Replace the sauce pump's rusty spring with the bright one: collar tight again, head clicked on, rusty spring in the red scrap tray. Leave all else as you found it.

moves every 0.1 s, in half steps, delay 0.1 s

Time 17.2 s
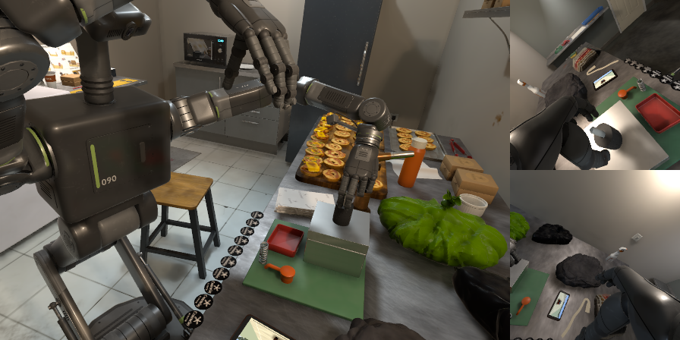C528 R502527367500600500579500438096t515488623i521606624m504606625r487607622l472604602e426514339 L565603417500600500541500591060t515491624i524416625m507416625r490460566l479461559e524551492

L498512499t500496500i500504500m500504500
L498526499t500494500i500505500m500505500
L496532500i500505500m500505500
L496528500t500495500i500505500m500505500
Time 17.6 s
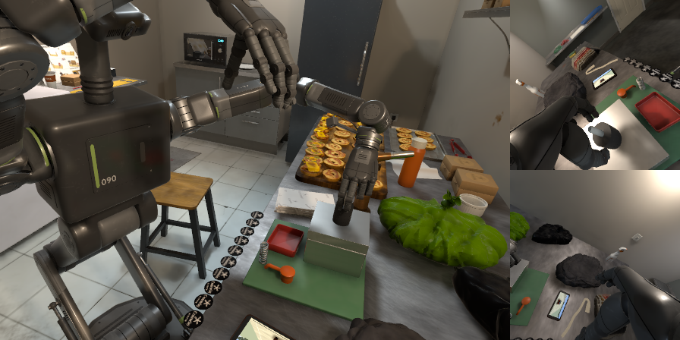C528 R502527367500600500579500438096t515488623i521606624m504606625r487607622l472604602e426514339 L566607417500600500541500591052t515487624i524420625m507420625r490460566l479461559e525552492

L496520500t500496500i500505500m500505500
L497514501t499496500i500505500m500505500
Lt499496500i500505500m500505500
Lt500496500i500505500m500505500
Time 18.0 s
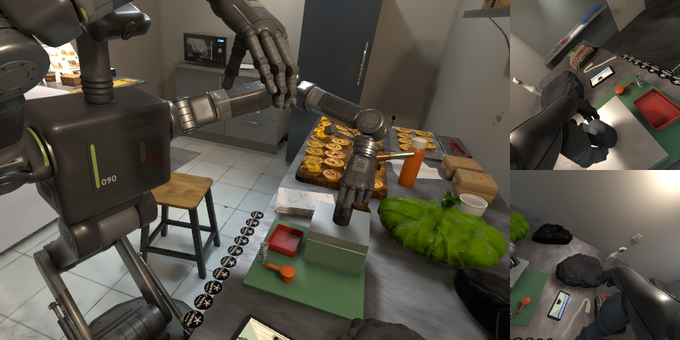C528 R502527367500600500579500438096t515488623i521606624m504606625r487607622l472604602e426514339 L565611417500600500541500591042t515483624i524425625m507425625r490460566l479461559e525554492

Lt500496500i499502500m500503499
L498498499500492500500t502482496i499508498m499509497r500500498l500500498
L498498499500458500500t503469491i498514496m499514494r500500497
L497496501500420500500t503465489i498516496m499516494l500500497
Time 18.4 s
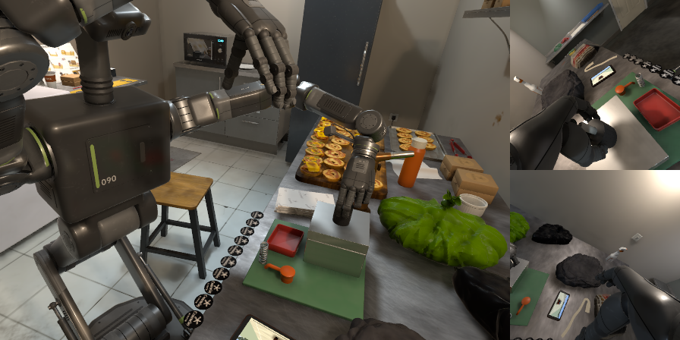C528 R502527367500600500579500438096t515488623i521606624m504606625r487607622l472604602e426514339 L566611417500600500531500595038t513480624i524428625m506427625r490460564l479461558e524553495

L497496501500404500500t506465489i498517496m499518494r500500497
L498496499500408500500r500500497l501499498
L499496497500414500500t511466489i497517496m500519494l501499498e473458523
L499496497500418500500t510466489r500500497l501499498
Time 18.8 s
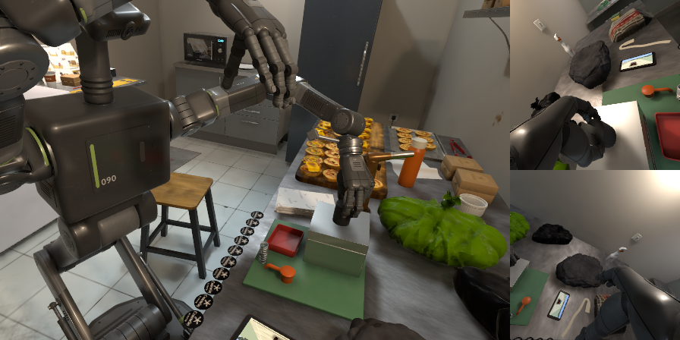C528 R502527368500600500579500438096t515488623i521606624m504606625r487607622l472604602e426514339 L566611417500600500469500595037t513480624i524428625m506428625r490460561l479460555e518548504

L496496498500424500500
L496496498500428500500t506465488m499517494r500499497l500500498
L494496498501430498500e487434464
L494496498501428498500l500500498e497460466
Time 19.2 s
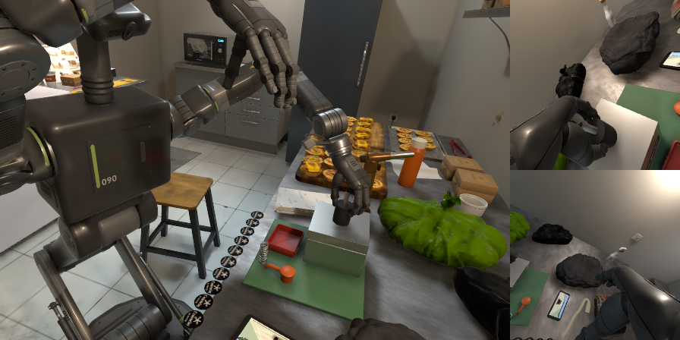C528 R502527368500600500579500438096t515488623i521606624m504606625r487607622l472604602e426514339 L566611418500600500427500568037t516480624i524427625m506428625r491459558l479460553e514535500

L496496498500426500500e510492472
L496496498500420500500t504465488i498518495r499499499l500499499e518504467
L496496498502404501500
L497496497502388501500
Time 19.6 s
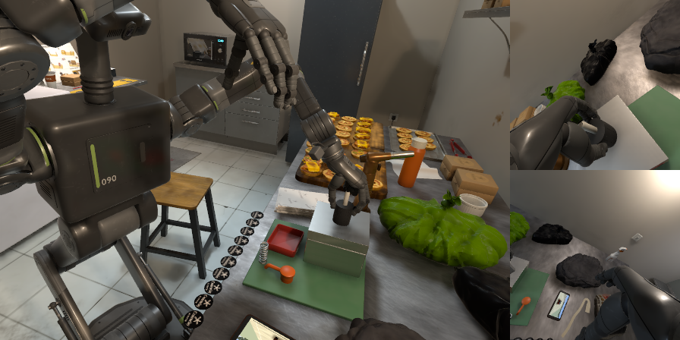C528 R502527368500600500579500438096t515488623i521606624m504606625r487607622l472604602e426514339 L566611418500600499402500519037t516479624i523427625m505428625r490458557l479459552e517533492

L497496497502378501500r500499499l500499499e529492395
L497496497503376499500e536522404
L499496497500378500500e535538411
L498496499502378501500
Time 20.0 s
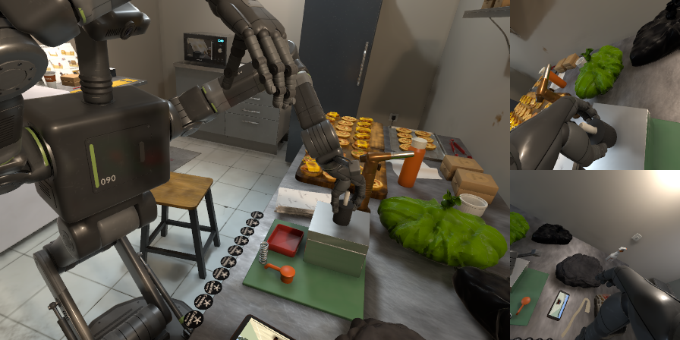C528 R502527367500600500579500438096t515488623i521606624m504606625r487607622l472604602e426514339 L566611418500600499420500440037t514480624i523428625m505428625r490457556l478458551e522534473

L496496498502378501500e517528407
L496496498502392501500e516534426
L496496498501434503500
L496496498501474503500
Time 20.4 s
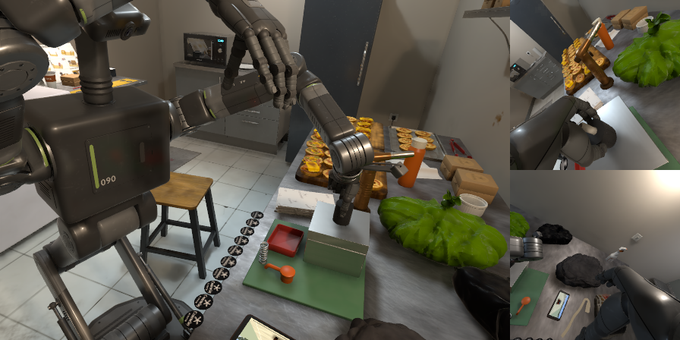C528 R502527367500600500579500438096t515488623i521606624m504606625r487607622l472604602e426514339 L566611418501600500476500403037t514480624i523428625m505428625r490457556l478458551e525539459

hold
hold
Lt505468490i499516496m500515495
L496494498t502485497i499507499m500507498
Lt500501500i499500500m500500501
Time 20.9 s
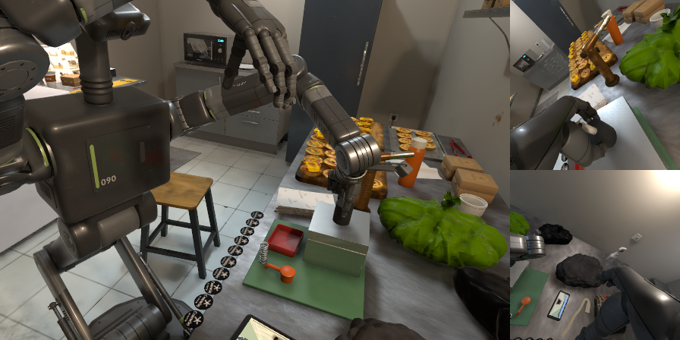C528 R502527367500600500579500438096t515488623i521606624m504606625r487607622l472604602e426514339 L566611418500600500478500402038t514480624i523427625m505428626r490457556l478458551e525539458

Lt500501500i500499500m500499500
L496496498499506502500t500501500i500498500m500498500
L494496498500518500500t500501500i500498500m500498499
L494496500500550500500t500503500i500496500m500496500
L496498500500582500500t501508500i500492500m501492500r500500503l501502502e497490559
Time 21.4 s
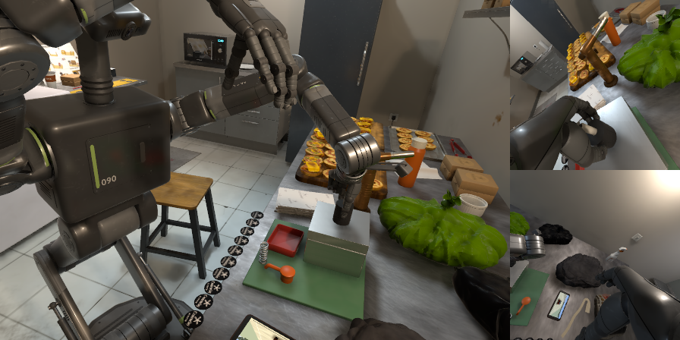C528 R502527367500600500579500438096t515488623i521606624m504606625r487607622l472604602e426514339 L566610417501600500470500405043t514483624i523425625m505425626r490457556l478458551e525538461

L497498501500606500500t501506500r500501504l500501503
L497498501500616500500t501503500i500496500m501496500r500502507l501502506
L496498500500620500500i501500500r500501504l500501503
L496498500500620500500r500500504
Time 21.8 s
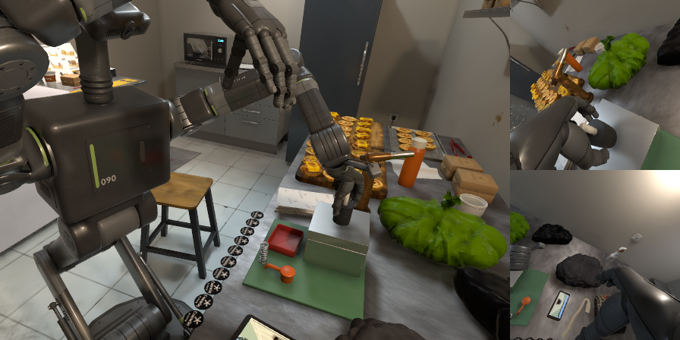C528 R502527368500600500579500438096t515488623i521606624m504606625r487607622l472604602e426514339 L566610418500600500414500449056t515489624i523418625m506418626r490459561l479460555e523537480

L496496498500620500500i500501500r500500502l500501503e481544618
L496496498500616500500t500499500r500500502
L497498501500606500500r500500502e477542586
L497496501498594499500r500500502l500500502e476514557
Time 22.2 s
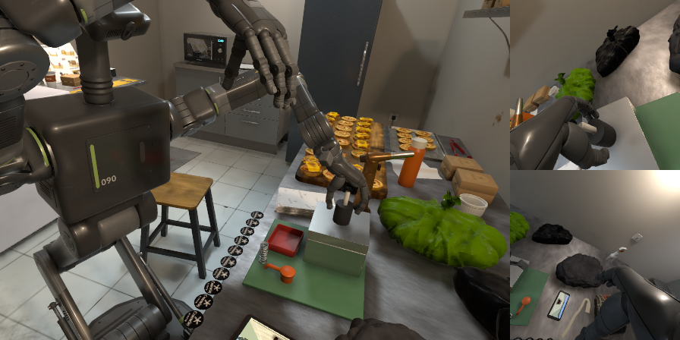C528 R502527368500600500579500438096t515488623i521606624m504606625r487607622l472604602e426514339 L565610417500600501407500536055t515488624i523419625m506418626r490459564l478461559e519545500

L498496499498586499500
L500496500498582499500r500501501
L500498500500580500500
L500498500500578500500
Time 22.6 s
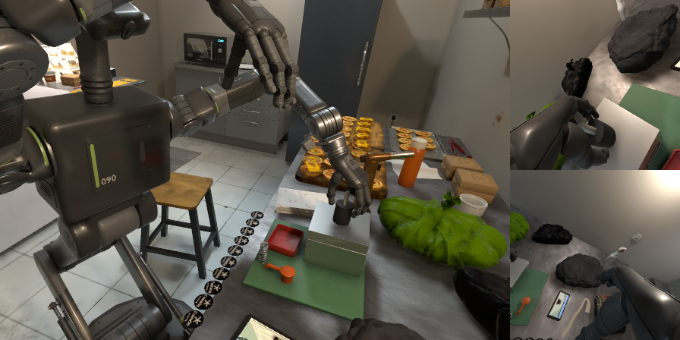C528 R502527367500600500579500438096t515488623i521606624m504606625r487607622l472604602e426514339 L565610417500600500437500577054t515488624i523419625m506418626r490460566l478461560e517548506

L498498499500580500500
L497498501500584500500
L496496500500586500500
L496496498498596499500
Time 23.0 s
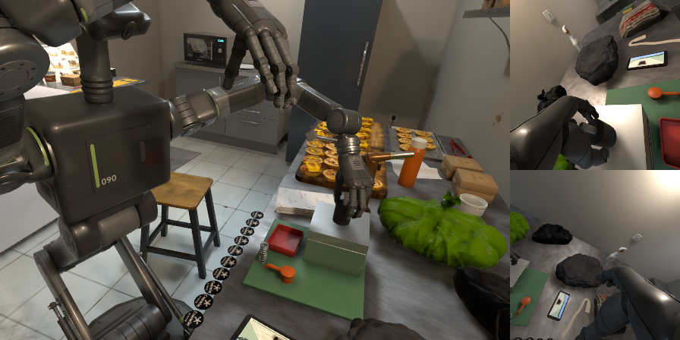C528 R502527368500600500579500438096t515488623i521606624m504606625r487607622l472604602e426514339 L565610418499600500487499599054t515488624i523419625m506418626r490460566l478461560e520553502

L496496498498598499500
L497498497498568499500
L496498498498530499500
hold
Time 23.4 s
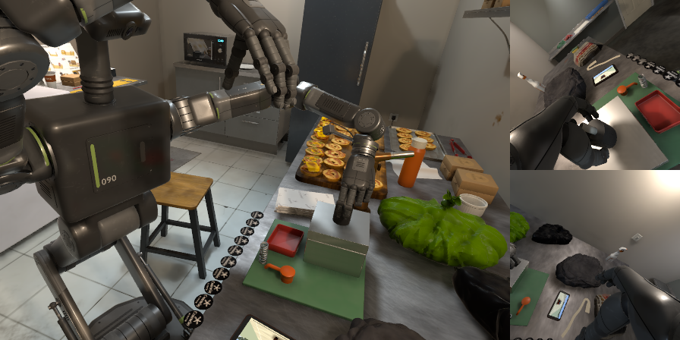C528 R502527367500600500579500438096t515488623i521606624m504606625r487607622l472604602e426514339 L565611417500600500540500592054t515488624i523419625m506418626r490460566l478461560e525554493

hold
hold
Lt500495500i500505500m500506500
L499500497
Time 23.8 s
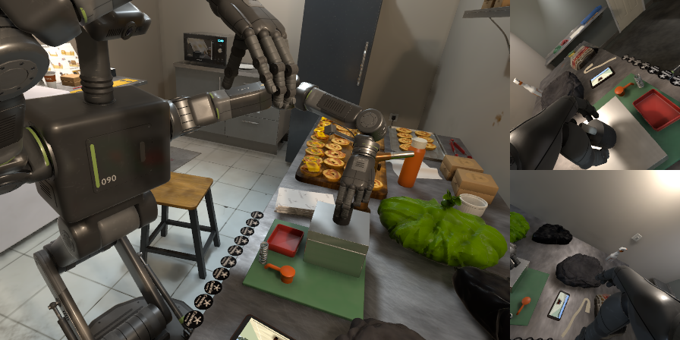C528 R502527368500600500579500438096t515488623i521606624m504606625r487607622l472604602e426514339 L565610418500600499541501591054t515488624i523419625m506418626r490460566l478461560e525554493

Li500505500m500506500
Lt500496500i500505500m500506500
Lt500496500i500505500m500506500
Lt500496500i500505500m500506500
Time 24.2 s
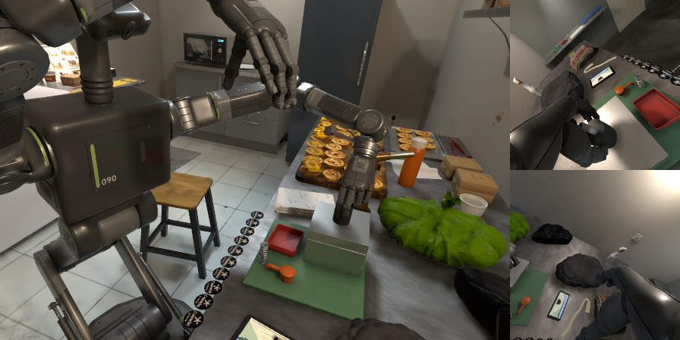C528 R502527367500600500579500438096t515488623i521606624m504606625r487607622l472604602e426514339 L565611417500600499541501591042t515483625i523425625m506426626r490460566l478461560e525555493

Lt500501500i500505500m500501499
L497496501503492499500t501492499i500503499m500505498r500500499l501500499
L497498501503458499500t501483497i499506499m500508497r500500497l501500497
L497496501500420500500t502481496i499507498m500509497
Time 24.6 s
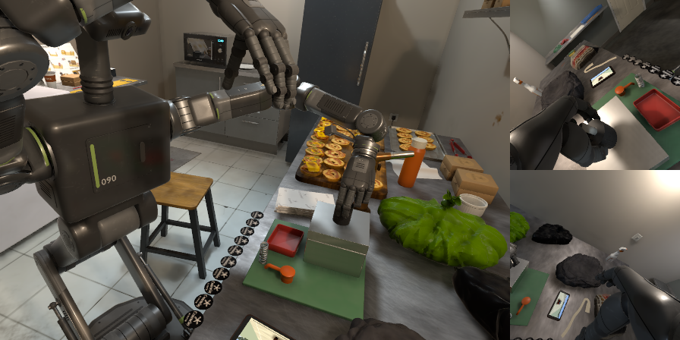C528 R502527367500600500579500438096t515488623i521606624m504606625r487607622l472604602e426514339 L565611417500600500537500593039t515482625i524428625m506427626r490460566l479461559e524554495

L497496503498404499500t501485497i499506499r500500497
L497496501498408499500t502484496i499509498m500510497r500500497l501499497
L496496498500414500500t502482496i499511498m500512497r500500497
L496496498500420500500t502480496i499512498m499513497r500500497
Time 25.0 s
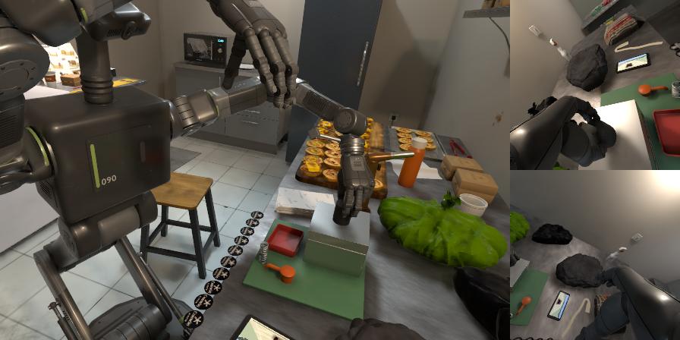C528 R502527368500600500579500438096t515488623i521606624m504606625r487607622l472604602e426514339 L565611417500600500475500597038t514480624i524427625m507427625r490460562l479461556e518550505

L496496500500422500500t503479495m499513496r500500497l500500498
L496496500500424500500l500500498
L496496500502422501500r500499497l500500498
L496496500503422499500e504470469
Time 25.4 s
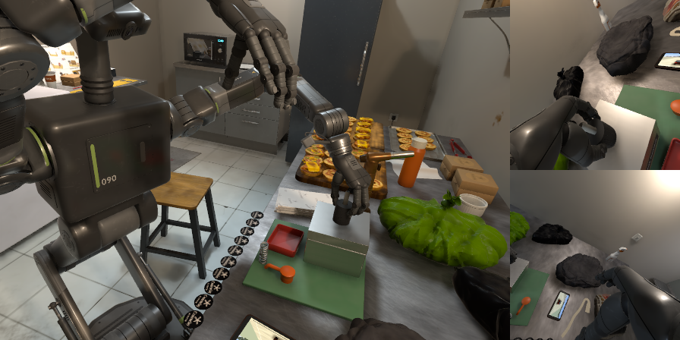C528 R502527367500600500579500438096t515488623i521606624m504606625r487607622l472604602e426514339 L565611417500600499430500571037t514480624i524428626m506428626r491460559l479460553e515540503

L496496500503420499500i498511497l500499499e518500468
L497496501502408501500e523496449
L497496501502392501500r499499499l500499499
L496496500502380501500
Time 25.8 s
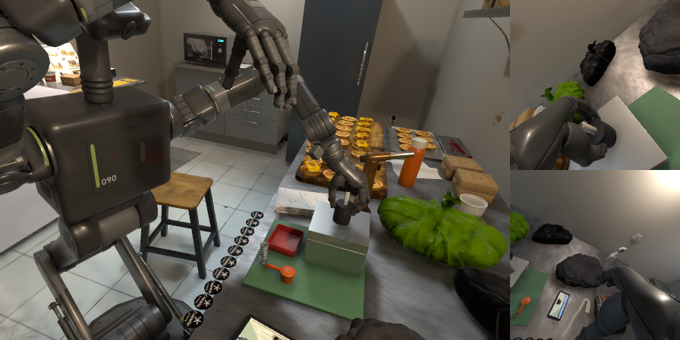C528 R502527368500600500579500438096t515488623i521606624m504606625r487607622l472604602e426514339 L566611418499600499400500509037t516480624i524428625m506428625r490459557l479459552e519537493

L496494498503380499500r499499499l500499499
L496494498501378498500t501480496m500511497r500498499e521494387
L496494498500378500500t501478495m500512497e523516399
L496496500499380502500m500512496
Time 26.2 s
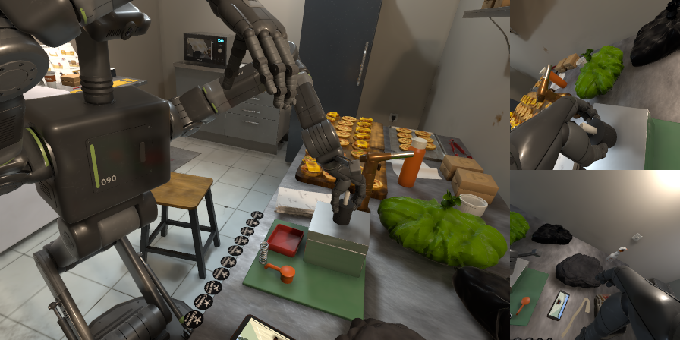C528 R502527367500600500579500438096t515488623i521606624m504606625r487607622l472604602e426514339 L566610418501600500420500440037t515480624i524428625m506428626r490458556l478458551e523534471

L496494500502380501500e515528413
L496494498502412501500
L496496498500458500500
hold
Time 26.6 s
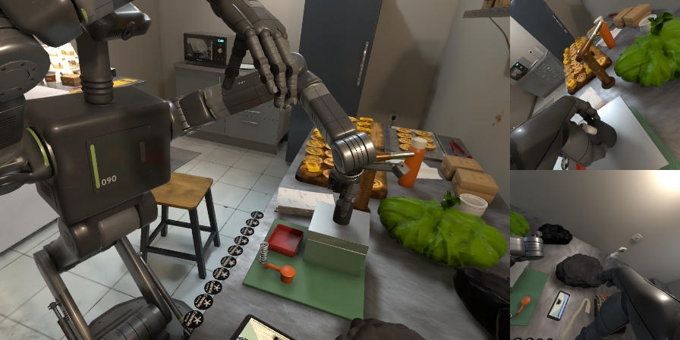C528 R502527367500600500579500438096t515488623i521606624m504606625r487607622l472604602e426514339 L566610418500600500478500402037t515480624i524428625m506428626r490457556l478458551e525539459

hold
hold
L496494498t501485497i499507499m500508498
Lt500497500i500502500m500502500
Lt500501500i500499500m500499500
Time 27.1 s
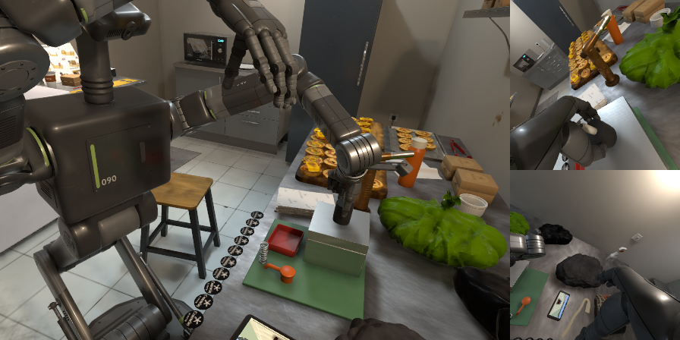C528 R502527367500600500579500438096t515488623i521606624m504606625r487607622l472604602e426514339 L565610418500600500478500402038t515481624i524427625m506428626r490457556l478458551e525539459

L496494498500508500500t500502500i500499500m500499500
L498496499500546500500t500502500i500498500m500498500e499496532
L497496501500588500500t500502500i500498500
L497498501500614500500t500506500i500494500m500493499r500501502l500501501
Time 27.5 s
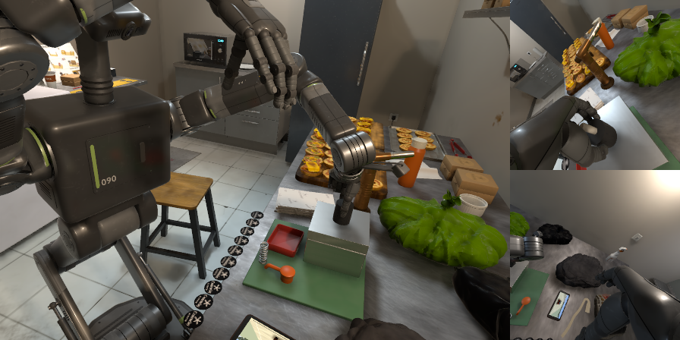C528 R502527367500600500579500438096t515488623i521606624m504606625r487607622l472604602e426514339 L565610417500600500450500413043t515483625i524425626m506425626r490457556l478458551e525537465

L497498501500620500500i500493500m500493499r500504503l501503503
L497498501500620500500t500504500i500495500r500501505l500501504
L498498499500622500500t500501500m500498500r500501504l500501503e487532620
L496498498498618499500r500498505l500499504
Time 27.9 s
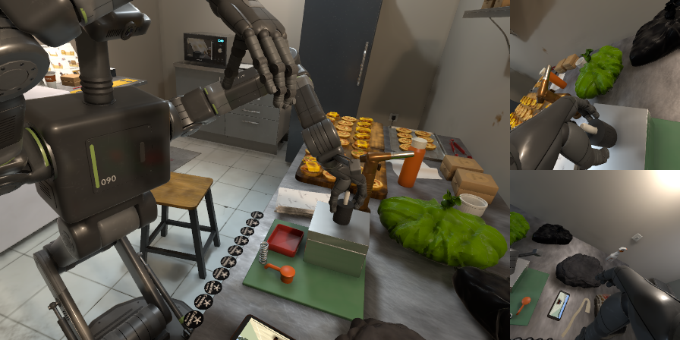C528 R502527368500600500579500438096t515488623i521606624m504606625r487607622l472604602e426514339 L565610417500600501401500489055t515488624i524419626m506418625r490459561l478460555e522538485

L496498500498618499500r500501505l501501505
L497496501498606499500r500501505e475536585
L497496501500594500500e476514557
L498496499500586500500e483508536
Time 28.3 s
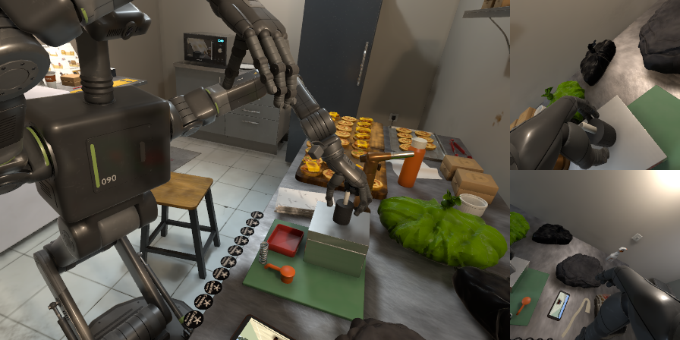C528 R502527368500600500579500438096t515488623i521606624m504606625r487607622l472604602e426514339 L565610418500600500414500551054t515488624i524419626m506418625r490460566l479461559e518545503

L500498500498582499500
L500498500498580499500
L499498502500580500500
L498496499500580500500
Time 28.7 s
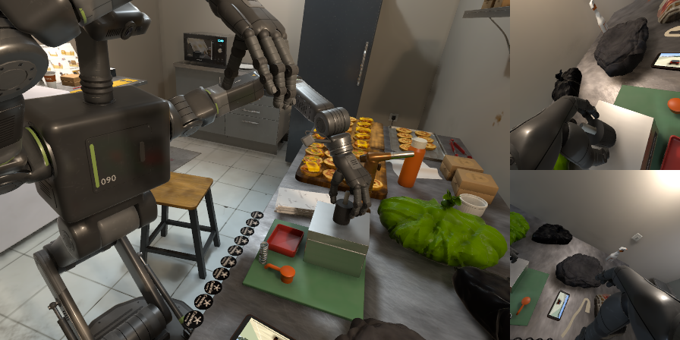C528 R502527367500600500579500438096t515488623i521606624m504606625r487607622l472604602e426514339 L565610418500600500454500589054t515488624i524419626m506418625r490460566l479461559e517549506

L498496499500582500500
L496498498498586499500
L496498498498596499500
L496498498498600499500
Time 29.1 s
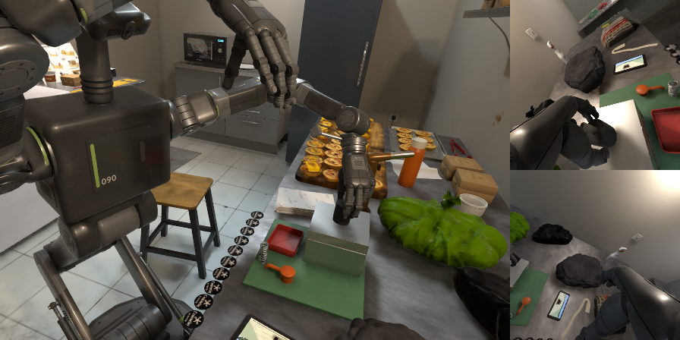C528 R502527367500600500579500438096t515488623i521606624m504606625r487607622l472604602e426514339 L565610418499600500520500598054t515488624i524419626m506418625r490460566l479461559e522553499

L496496498498568499500
hold
hold
L496496500501500498500
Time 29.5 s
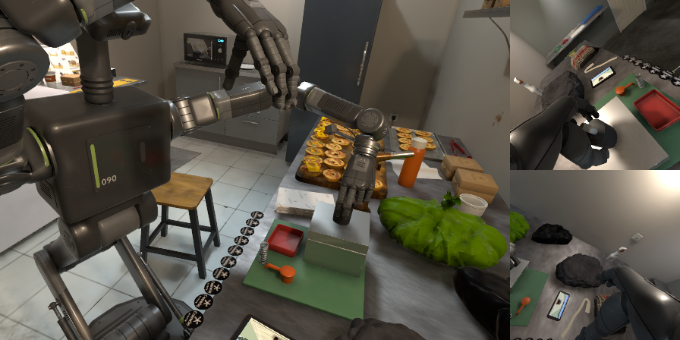C528 R502527367500600500579500438096t515488623i521606624m504606625r487607622l472604602e426514339 L565610417500600499540501592054t515488624i524419626m506418625r490460566l479461559e525554493

hold
L498498499t500495500i500505500m500505500
L498500499
Lt500495500i500505500m500505500
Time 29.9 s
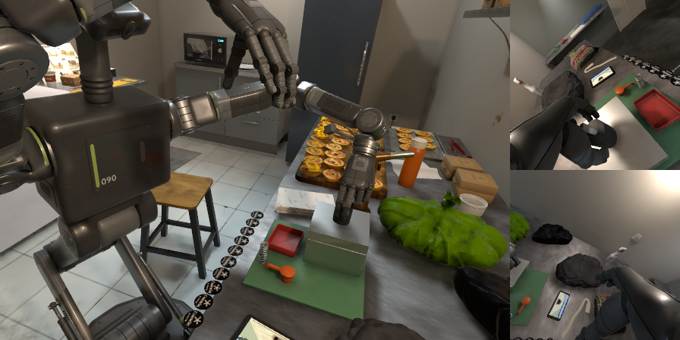C528 R502527367500600500579500438096t515488623i521606624m504606625r487607622l472604602e426514339 L565610417500600500540500592046t515484625i524423626m506422625r490460566l479461559e525554493

L497500501t500496500i500506500m500505500
L497498501t500496500i500506500m500505500
Lt500496500i500506500m500505500
Li499503499m500502499
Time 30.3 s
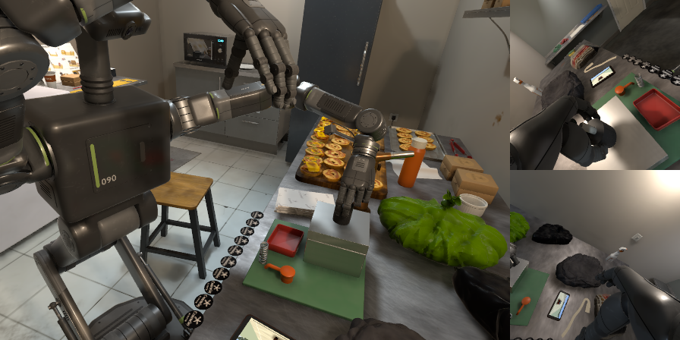C528 R502527367500600500579500438096t515488623i521606624m504606625r487607622l472604602e426514339 L565610417500600500540500592040t515482625i524427626m506427626r490460566l479461559e525554493

Lt501489498i499506498m500505498r500500498l500500498
L497498501500478500500t502481496i499509498m500508497r500500497
L497496501500438500500t502478495i499511498m500510497l501500497
L497496501500410500500t502478495i499512498m500511497r500500497
L497496501500404500500r500500497l501499497
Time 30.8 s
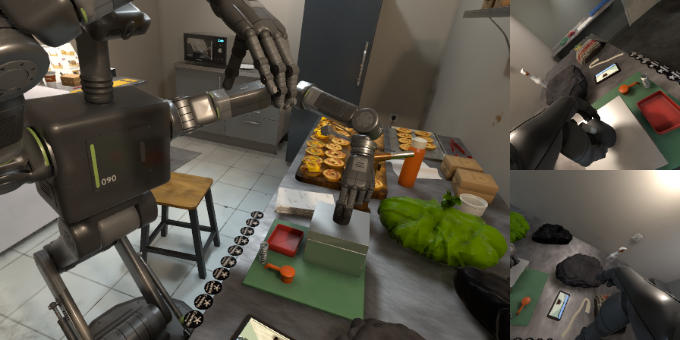C528 R502527367500600500579500438096t515488623i521606624m504606625r487607622l472604602e426514339 L565610418500600500515500599038t515480624i524427625m506427625r490460563l479461557e521553501

L498496499500412500500i498513497
L498496499500418500500r500500497l500500498
L498496499500422500500r500500497l500500498
L498496499501424498500
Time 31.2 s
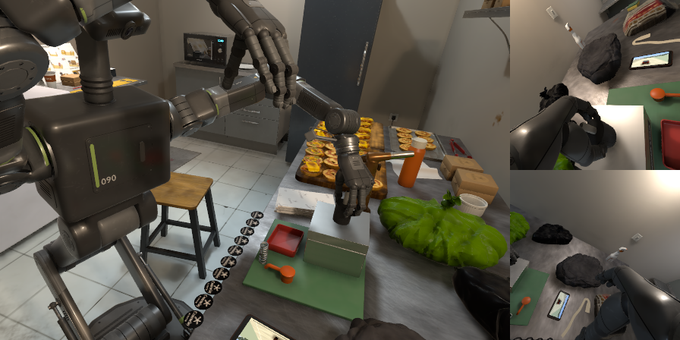C528 R502527367500600500579500438096t515488623i521606624m504606625r487607622l472604602e426514339 L565610417500600500456500590038t515480624i524427625m506427625r491460560l479460554e517547505

L498496499501424498500
L496496500500422500500r499499498l500499498e498462473
L497496501500418500500e510492476
L497496501500412500500e520502463
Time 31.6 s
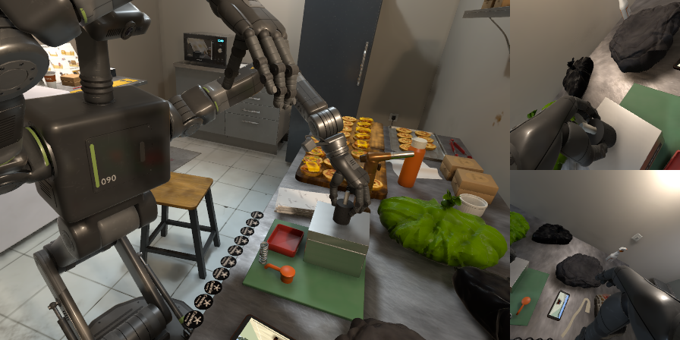C528 R502527367500600500579500438096t515488623i521606624m504606625r487607622l472604602e426514339 L565610417500600500413500550038t515480624i524428625m506427625r490459557l479459552e516540501

L497496501500398500500r500499499l500499499
L498496499500386500500
L496496498500380500500e518460384
L496494498500378500500r500498499e521484387
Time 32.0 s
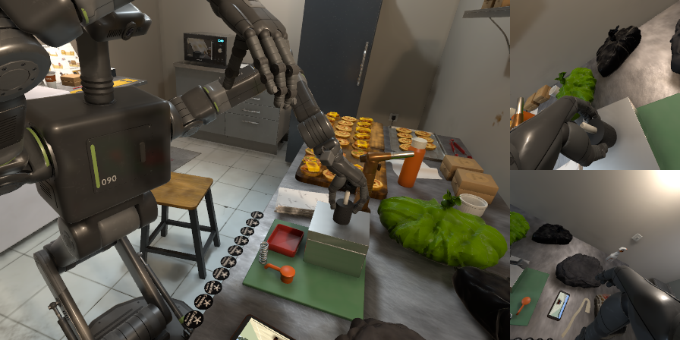C528 R502527367500600500579500438096t515488623i521606624m504606625r487607622l472604602e426514339 L566610418500600500401500488038t515480624i524428625m506427625r490459556l478458551e520534484

L497496501500378500500e524508397
L497496501500380500500
L497496501502380501500
L496494500502394501500e514532430
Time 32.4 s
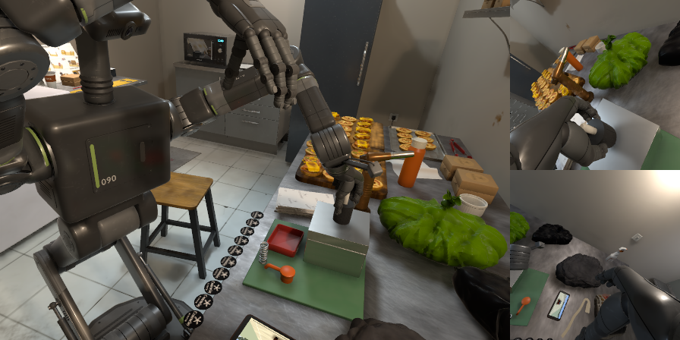C528 R502527367500600500579500438096t515488623i521606624m504606625r487607622l472604602e426514339 L566610418500600499443500418038t515480624i524428625m506427625r490457556l478458551e524535463

L496496500502436501500
L496496500500476500500
hold
hold
